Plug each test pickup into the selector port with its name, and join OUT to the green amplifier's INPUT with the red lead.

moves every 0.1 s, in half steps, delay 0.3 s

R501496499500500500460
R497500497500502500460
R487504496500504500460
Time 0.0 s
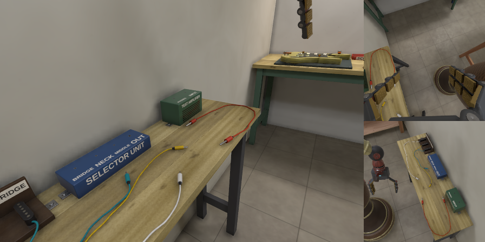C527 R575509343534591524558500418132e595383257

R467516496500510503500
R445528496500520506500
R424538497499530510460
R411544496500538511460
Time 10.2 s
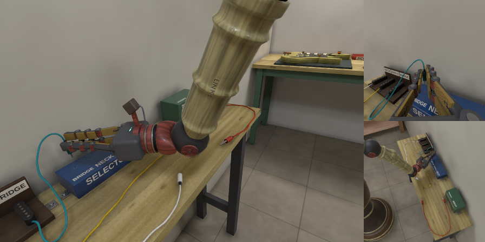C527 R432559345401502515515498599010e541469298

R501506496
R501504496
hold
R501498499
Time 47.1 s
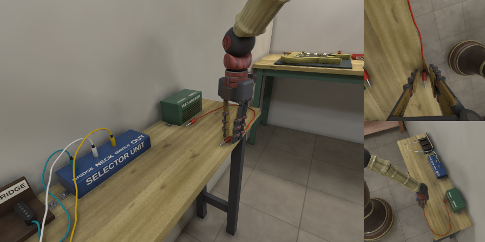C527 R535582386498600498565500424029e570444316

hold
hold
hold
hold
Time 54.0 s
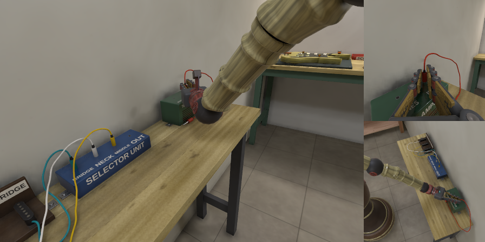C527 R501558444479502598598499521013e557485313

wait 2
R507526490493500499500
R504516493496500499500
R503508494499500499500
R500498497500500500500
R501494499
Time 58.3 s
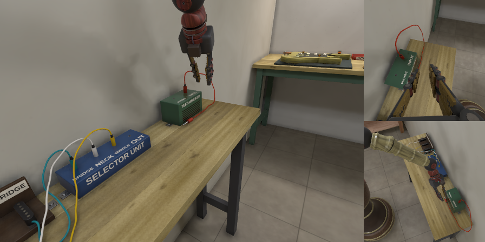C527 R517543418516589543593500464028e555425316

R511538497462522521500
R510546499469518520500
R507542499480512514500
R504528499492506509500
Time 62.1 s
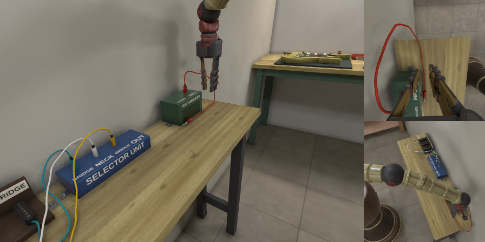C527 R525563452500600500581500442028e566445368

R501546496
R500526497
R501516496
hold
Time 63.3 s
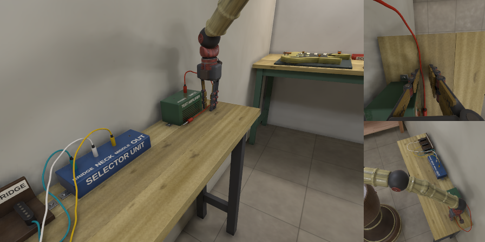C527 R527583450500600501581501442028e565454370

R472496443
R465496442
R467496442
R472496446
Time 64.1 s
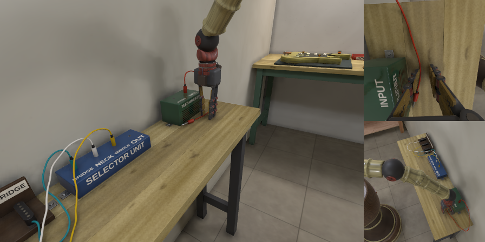C527 R520583429500600500581500442028e559443360

R494480483
R493468490499500501500
R489462489
R486468489497500503500
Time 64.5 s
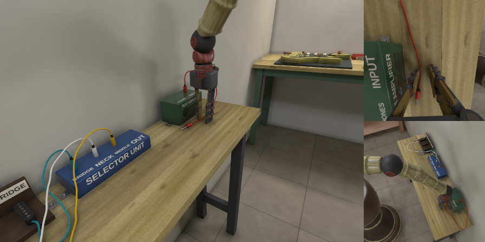C527 R517582423500600500581500442028e558440357

R484478487
R490490493
R496494496499500501500
hold
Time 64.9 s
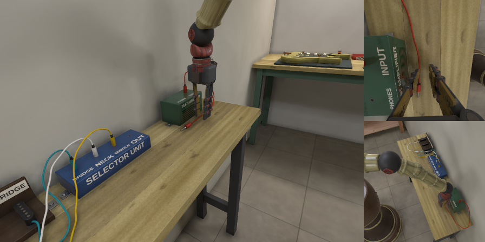C527 R514576421499600499581500442028e557437356

hold
hold
hold
hold
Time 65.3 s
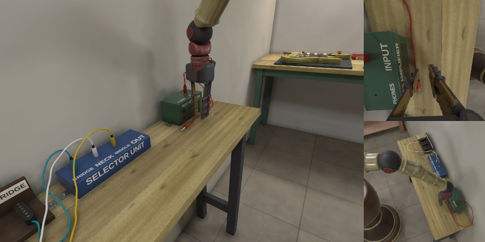C527 R513576420498600498581500442028e557437356

hold
R497496494503498503495
R491496489507498507500
R480494480511496514500
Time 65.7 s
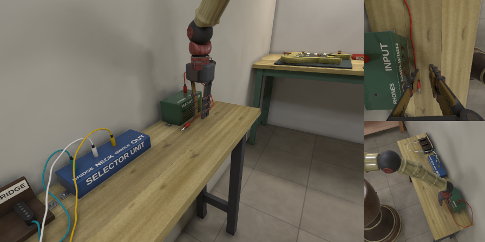C527 R513576420498600498581500442028e557437356

R474494475516496521500
R472492472518494524500
R474492472518494524500
R480492477514496520500
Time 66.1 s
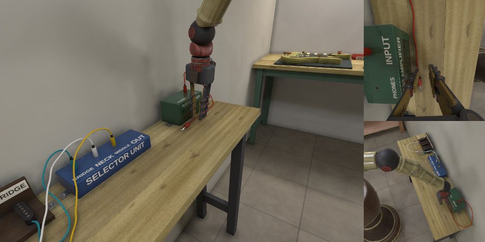C527 R510576418491600504582509444025e558434354

R489494486510498513500
R494496494
R499498496
hold
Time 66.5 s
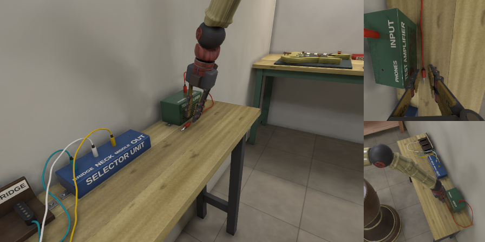C527 R505575413476596516581528449023e560428347

hold
hold
R500500497
R497508497499498501500
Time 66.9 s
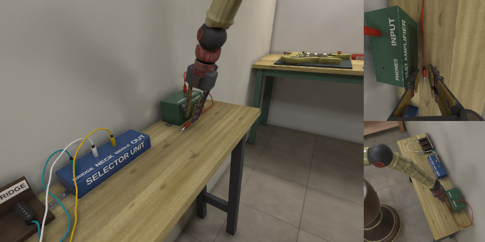C527 R504575413476596516581529449023e560428347

R497518497
R497522497
R496522499
R494518500501500501500
R496514499
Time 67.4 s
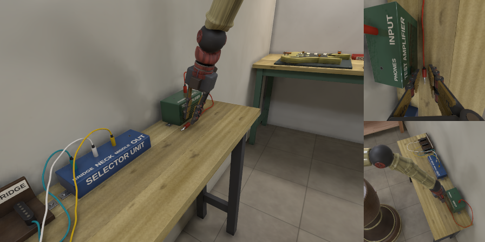C527 R504578413475596515582529450023e559432348

R499508499
hold
hold
R499506499500500500477
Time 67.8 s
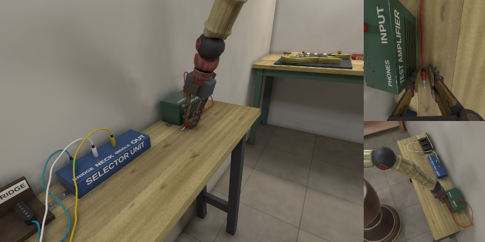C527 R503582413475596515581529450023e558434349

hold
hold
hold
hold
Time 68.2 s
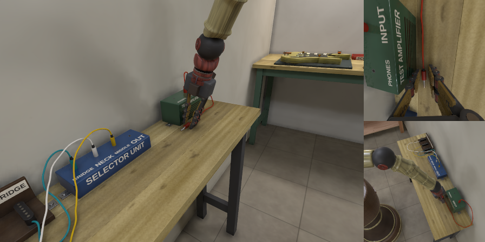C527 R503582413475596515581529450023e557434349

R499504499
hold
hold
hold
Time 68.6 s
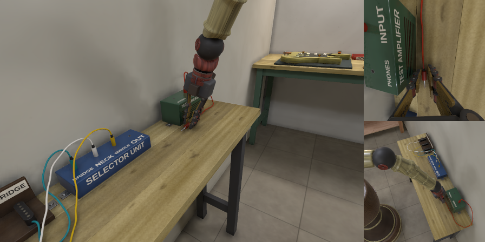C527 R503582413476596515582529450015e557435349

hold
hold
hold
hold
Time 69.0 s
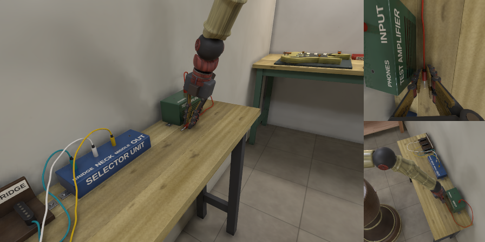C527 R502582414475596515581529450013e557435349

hold
R503490494500498500500
R506474492500496500500
R504442484499490499500
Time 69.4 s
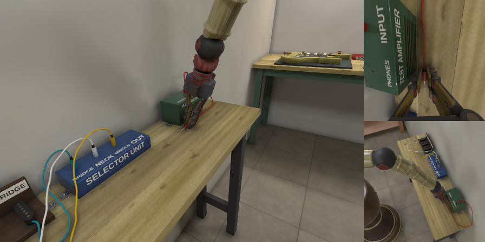C527 R502582414475596515581529450013e558435349

R500416475499482496500
R489404463504472490500
R477408458511466486500
R467422459521464482500
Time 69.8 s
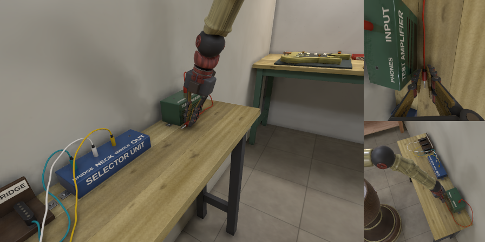C527 R503576412475596514584529454013e560427346

R462436462530466482500
R459448462537468483500
R457454463540470486500
R458462466541472487500
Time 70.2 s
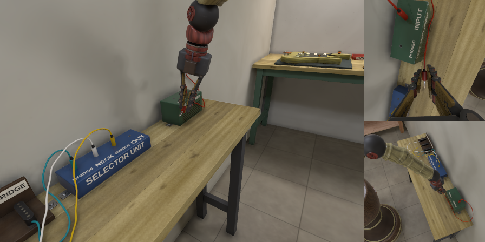C527 R499560405480597517593524474013e558418338

R456468468542474491500
R455472469545474494500
R455476469547474496500
R453478468549474498500
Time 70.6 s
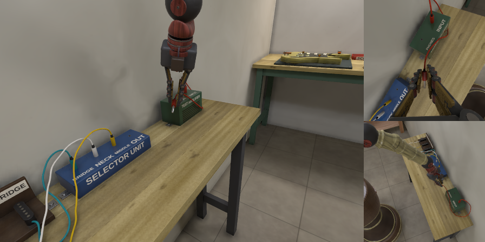C527 R490552398485591538599516500013e555413324

R452482469551474503500
R452486469551474506500
R453490470550476510500
R455494472550476513500e490570473
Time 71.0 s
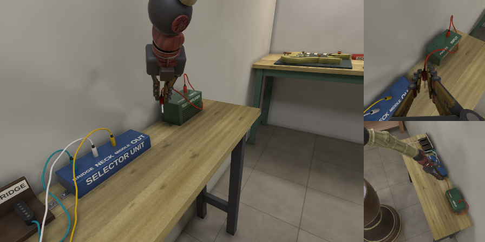C527 R479547391478573565597508524013e559425305

R455500472550476515500e467560490
R452506475548476517500
R455514475545476520500e451580507
R462518476544478524500e438578520
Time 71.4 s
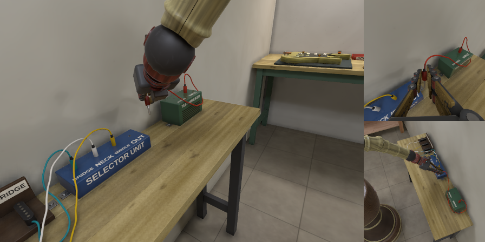C527 R470546386465550579592502539013e560436299

R469526477538480524500
R479534484530484518500e446584523
R487526490520490511500e449560523
R496524496510496507500e458536520
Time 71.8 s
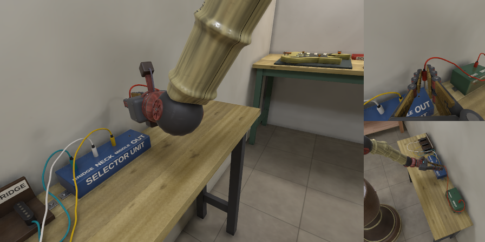C527 R459549380445514583583499555013e548454301

R501520499e470528513
R503514500e483520509
R503510500
R501508501
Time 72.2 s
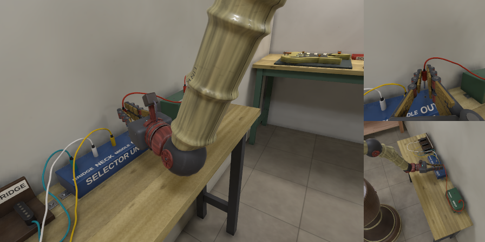C527 R456555378440500580580498560013e542462304

R501504501
R503502500
R503500500
hold
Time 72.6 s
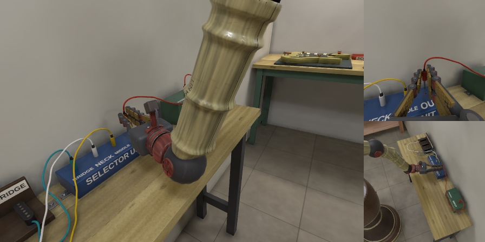C527 R456558378440499580580498560013e539465305

hold
hold
hold
R503496500
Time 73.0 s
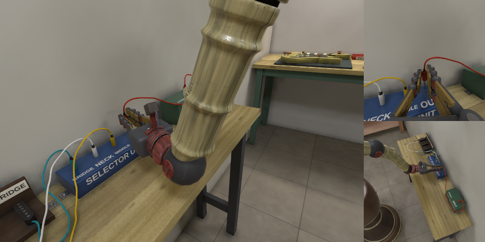C527 R456559378440500580580498560013e539465305

hold
hold
hold
hold
R503496503
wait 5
R504500499501498499500
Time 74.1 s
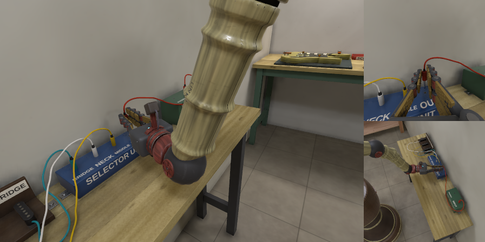C527 R456559379440500580580498560013e539465305

R504502499
R507508499503500500500
R507510499
R506514497503500500500
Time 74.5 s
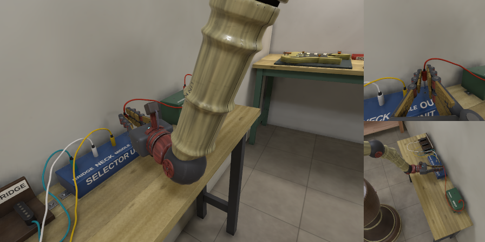C527 R456559378440500580580497560013e540465305

R503514500
R503520500
R503526500
R506532497497500497500
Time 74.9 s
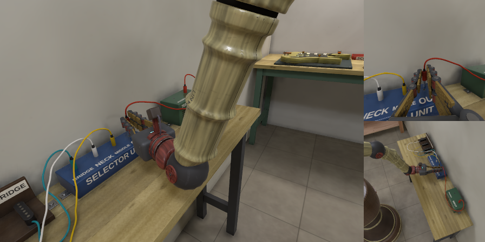C527 R457562378440498580580496560013e539469306

R508532497496500496500
R511536497493500493500
R514548497493500493500
R517556494490500490500
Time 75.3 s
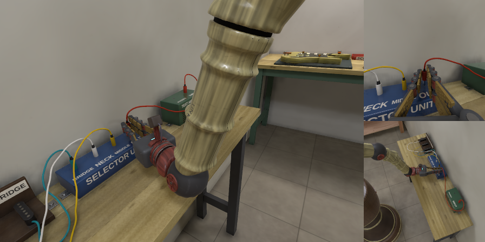C527 R456566378440497580580496560013e538473306

R520554491487502487500
R521542490
hold
hold
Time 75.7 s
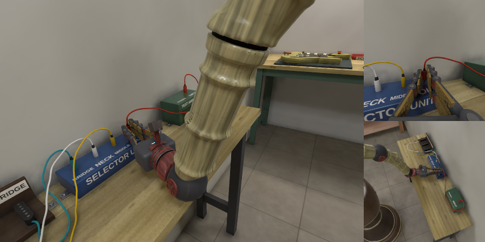C527 R456569379439497580580497560013e537476307

R518522490494500494500
R516514493497500497500
R513506493500500497500
R508498494501500499500
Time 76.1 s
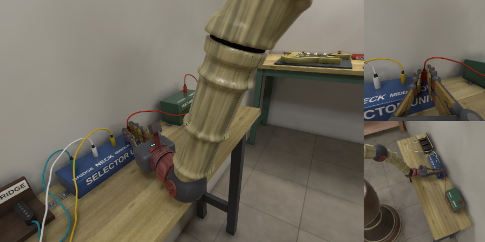C527 R456571379440499580580497560013e537477307

R508496494
R508494494
hold
hold
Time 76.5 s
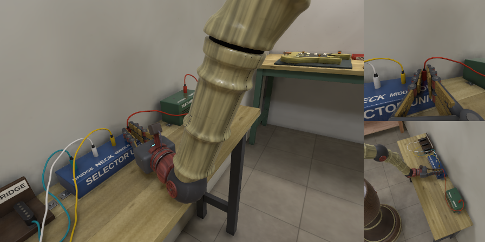C527 R456571379440498580580497560013e537477307

R508494494500500500515
hold
hold
hold
hold
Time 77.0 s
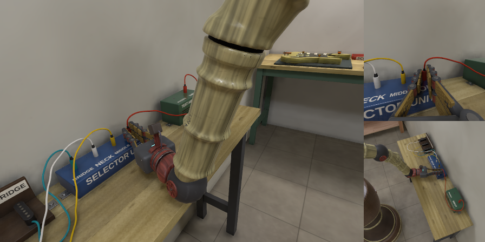C527 R456571379439498579580497561013e537476307

hold
hold
hold
hold
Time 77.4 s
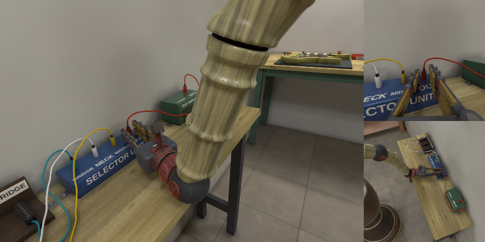C527 R457570378439498580580497560028e537476306

hold
R507492493
R514486486
R524478473
R531470463499500499527
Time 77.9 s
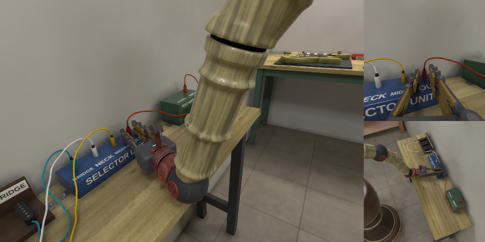C527 R457570378439498580580497560028e537476306

R534462458496502496500
R534456458490502493500
R531450460480502489500
R530444462473500484500
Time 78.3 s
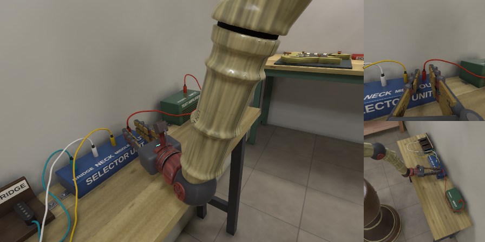C527 R461566372439499580579496561028e539467302

R530440465470502482500
R531444463470502482500
R524456470476502484500
R516470482483500489500
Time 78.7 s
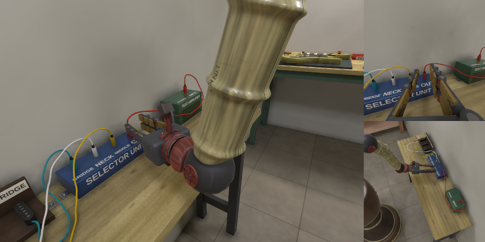C527 R467558365440513579580498560035e544451297

R508484491
hold
hold
hold
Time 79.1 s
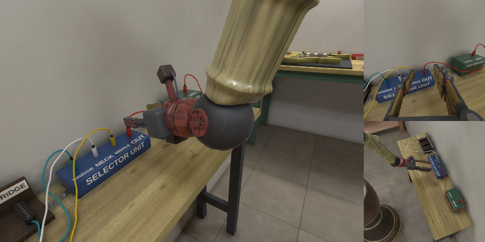C527 R472549358443534575580500560055e553431293

hold
hold
hold
hold
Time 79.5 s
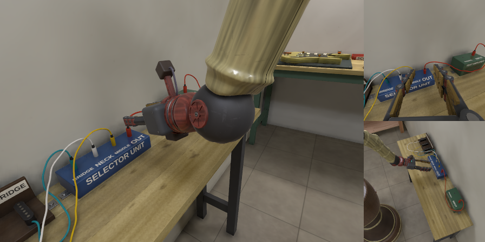C527 R472549358443534575580499560055e553431293

hold
hold
hold
hold
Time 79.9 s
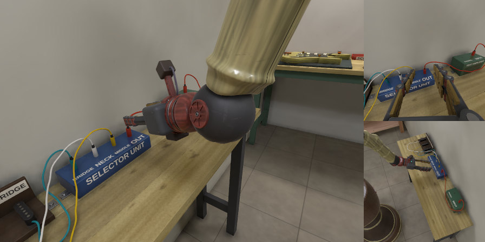C527 R472549358443534575580500560055e553431293

hold
hold
hold
hold
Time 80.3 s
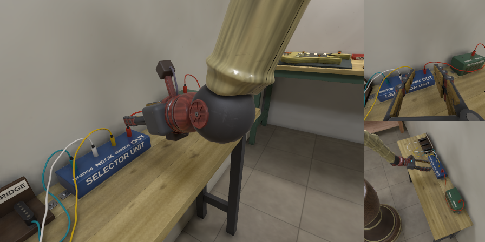C527 R472549358443534575580500560055e553431293

done
